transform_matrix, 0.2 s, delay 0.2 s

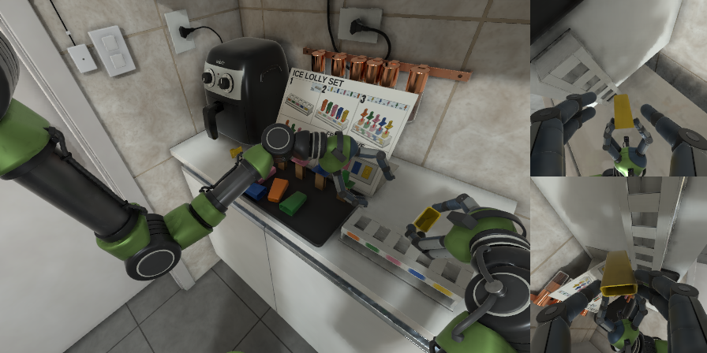R 609 -68 1086, 38 66 -65, -85 -3 -53, 41, tips 0 -29 145, 12 29 146, -12 30 146. L 612 56 1078, 37 -70 -61, 75 -16 64, 61, tips 0 39 145, 12 -38 147, -12 -39 146. Base. Camera 218 -169 1489, 36 66 -66, 83 -54 -9
right matrix: 0.368 -0.850 0.377 0.609 -0.750 -0.032 0.661 -0.068 -0.550 -0.526 -0.649 1.086; gripper: 0.041; thumb: 0.000 -0.029 0.145; index: 0.012 0.029 0.146; middle: -0.012 0.030 0.146
left matrix: 0.546 0.751 0.370 0.612 0.696 -0.161 -0.700 0.056 -0.466 0.640 -0.611 1.078; gripper: 0.061; thumb: 0.000 0.039 0.145; index: 0.012 -0.038 0.147; middle: -0.012 -0.039 0.146
base: 0.000 0.000 0.000

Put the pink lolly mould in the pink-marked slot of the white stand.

right matrix: 0.217 -0.975 -0.033 0.632 -0.869 -0.209 0.449 -0.132 -0.445 -0.069 -0.893 1.077; gripper: 0.026; thumb: 0.000 -0.020 0.143; index: 0.012 0.020 0.145; middle: -0.012 0.021 0.145
left matrix: 0.681 0.649 0.339 0.574 0.725 -0.531 -0.439 0.163 -0.104 0.545 -0.832 1.045; gripper: 0.066; thumb: 0.000 0.041 0.145; index: 0.012 -0.041 0.147; middle: -0.012 -0.041 0.146
